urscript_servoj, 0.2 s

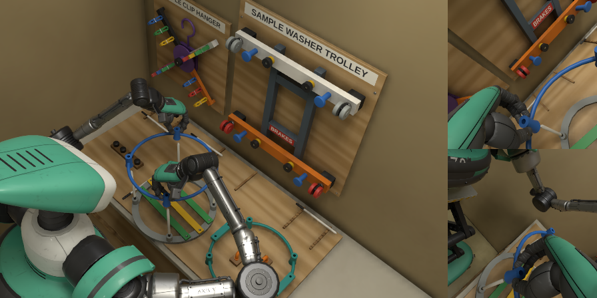R joints 94 46 -76 118 116 -71 -34, 343 -20 1073, 0 1 -100, -26 97 1, 11, tips 15 32 124, 24 59 125, 6 57 124, -10 43 56, -22 42 51. L joints 57 31 -28 108 42 -100 24, 540 154 1073, 0 1 -100, -97 24 0, 11, tips 15 -35 124, 23 -63 126, 7 -60 125, -11 -43 56, -22 -42 51. Torso joints 275. Base. Camera -187 -659 2204, 51 43 -75, 69 -73 6
servoj([1.6367, 0.8066, -1.3215, 2.0618, 2.0194, -1.2314, -0.5967]) # right
rq_move(225) # right
set_thumb([0.015, 0.032, 0.124]) # right
set_index([0.024, 0.059, 0.125]) # right
set_middle([0.006, 0.057, 0.124]) # right
set_ring([-0.010, 0.043, 0.056]) # right
set_little([-0.022, 0.042, 0.051]) # right
servoj([0.9888, 0.5439, -0.4843, 1.8877, 0.7379, -1.7484, 0.4203]) # left
rq_move(225) # left
set_thumb([0.015, -0.035, 0.124]) # left
set_index([0.023, -0.063, 0.126]) # left
set_middle([0.007, -0.060, 0.125]) # left
set_ring([-0.011, -0.043, 0.056]) # left
set_little([-0.022, -0.042, 0.051]) # left
set_torso([0.275])
set_base([0.000, 0.000, 0.0000])

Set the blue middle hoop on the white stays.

servoj([1.6233, 0.8243, -1.3260, 2.0675, 2.0146, -1.2362, -0.6108]) # right
rq_move(255) # right
set_thumb([0.016, 0.052, 0.117]) # right
set_index([0.021, 0.048, 0.121]) # right
set_middle([0.006, 0.049, 0.121]) # right
servoj([0.9764, 0.5323, -0.4952, 1.8862, 0.7335, -1.7371, 0.4264]) # left
rq_move(255) # left
set_thumb([0.016, -0.055, 0.117]) # left
set_index([0.022, -0.053, 0.122]) # left
set_middle([0.006, -0.049, 0.121]) # left
set_little([-0.022, -0.041, 0.051]) # left
set_base([0.000, 0.000, -0.0002])
